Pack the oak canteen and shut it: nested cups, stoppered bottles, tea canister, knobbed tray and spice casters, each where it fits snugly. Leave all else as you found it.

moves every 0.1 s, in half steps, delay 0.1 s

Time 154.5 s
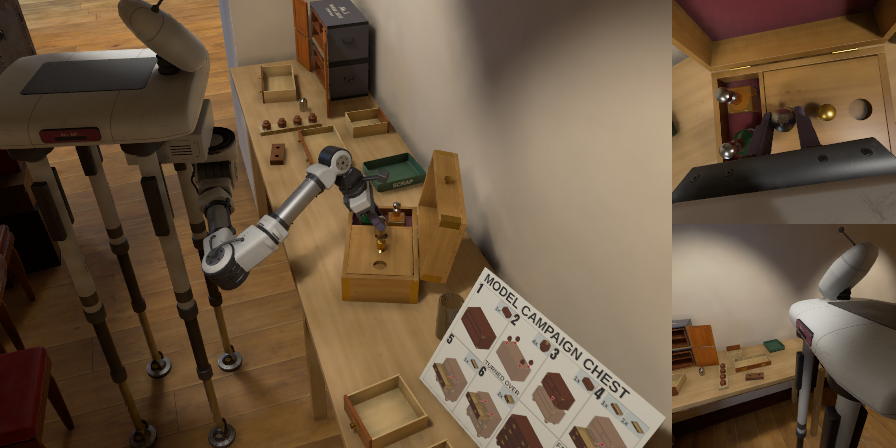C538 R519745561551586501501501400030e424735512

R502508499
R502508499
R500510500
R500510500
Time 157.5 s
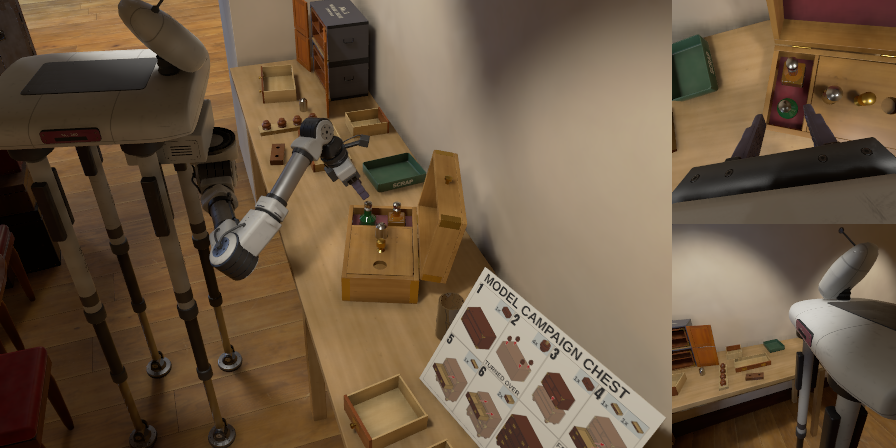C538 R505732584548587516532500405054e430728513

R461512598501462502500
R462512602501462502500
R461512606500462500500
R460512609500462500500
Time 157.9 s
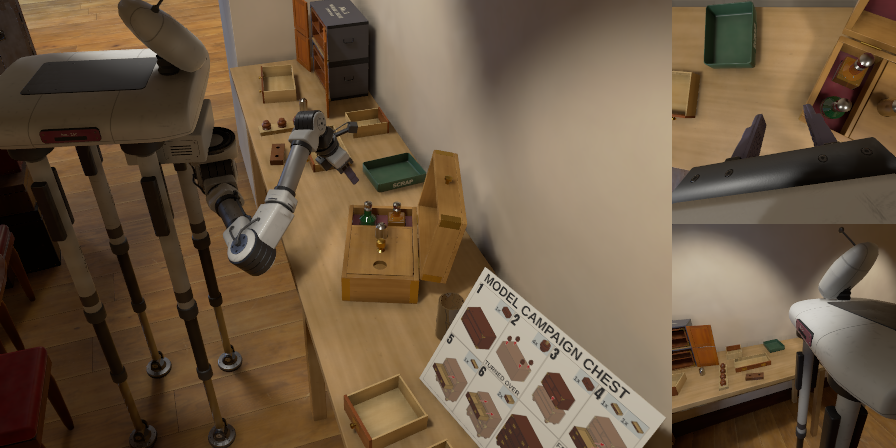C538 R497735606541587528557499418054e440729516

R460510609501464502500
R462510608501468502500
R462510608500470500500
R464510610500476500500e585474568
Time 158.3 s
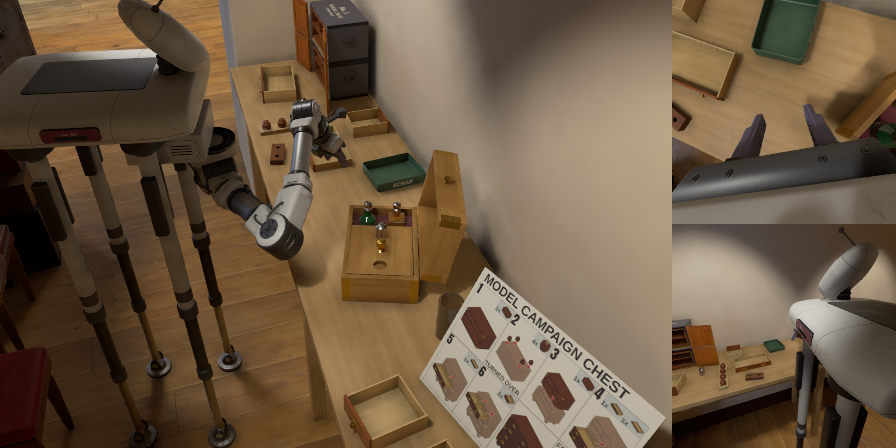C538 R489737629532587537576499435054e456724525

R466510609500484500500
R468510609502490499500
R468508607502492499500
R469508606502494499500
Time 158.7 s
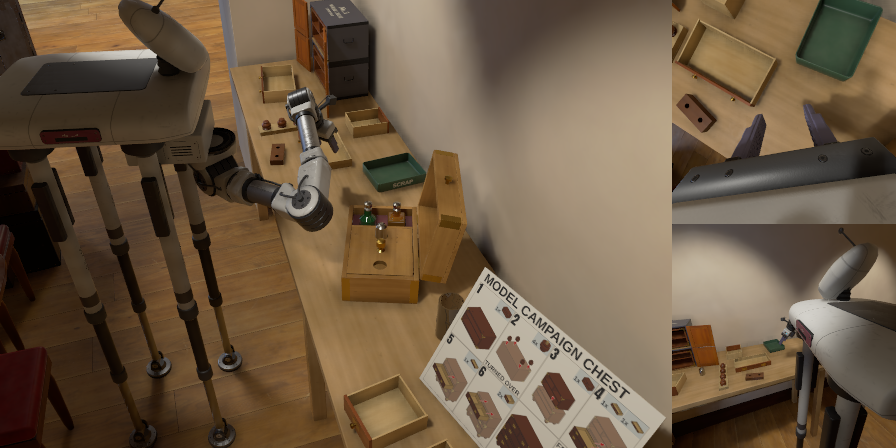C538 R481739653528587540583499444054e473716541

R470508608502494499500
R471508610
R472508609502496499500e543470617
R472508608502494499500e534478615
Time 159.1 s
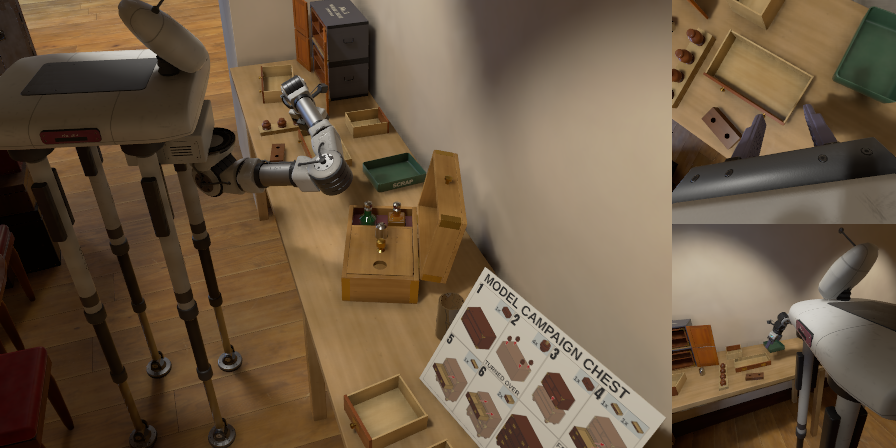C538 R475741677527587542585499447054e486706564

R472508608e525480618
R472508609502496499500
R474508609502496499500
R474508609502496499500
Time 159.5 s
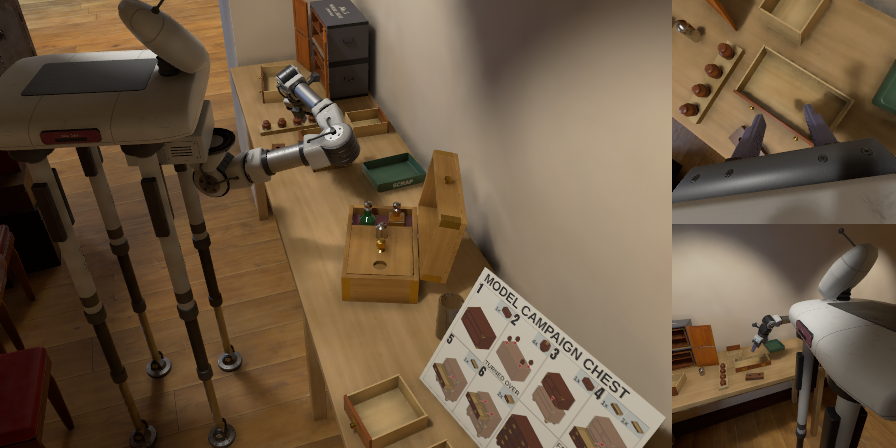C538 R469743701525587543587500451054e492701590

R474508609502494499500
R475508611
R474508609501496498500
R472508609501496498500
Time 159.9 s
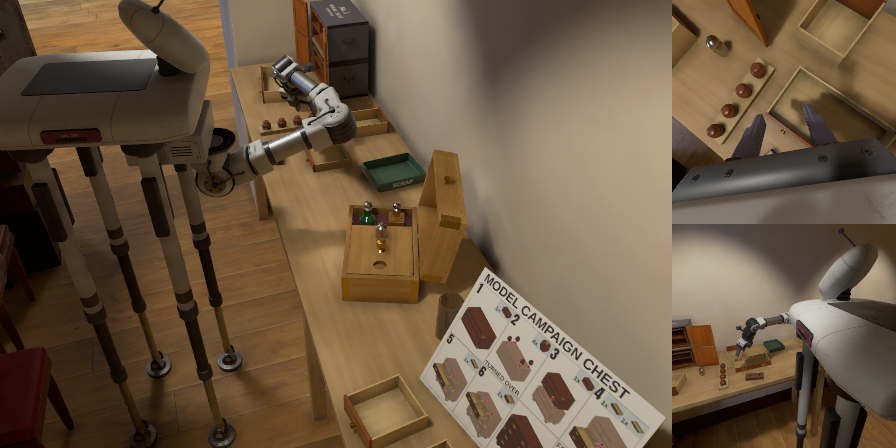C538 R463745724524586545589500454054e491700615

R474508609502496499500
R475508611502496499500
R475508611502494499500
R475508611502494499500
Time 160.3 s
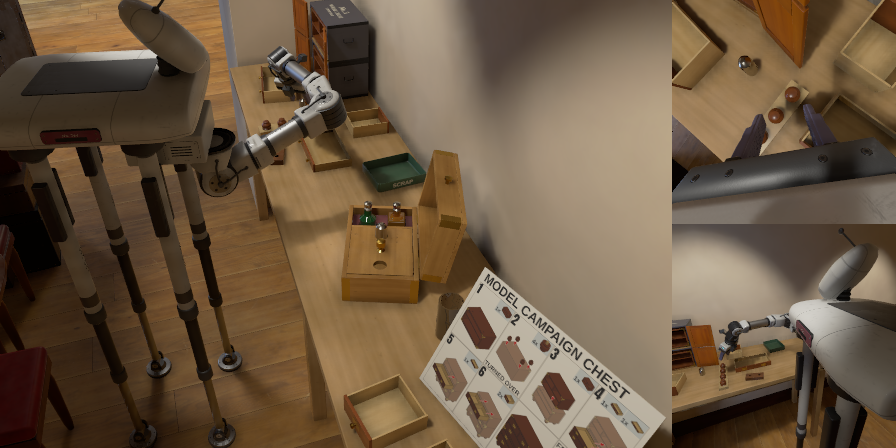C538 R456746748523586546590499457054e484701637

R478512608502496499500
R487528601502496499500
R496544588
R505550563
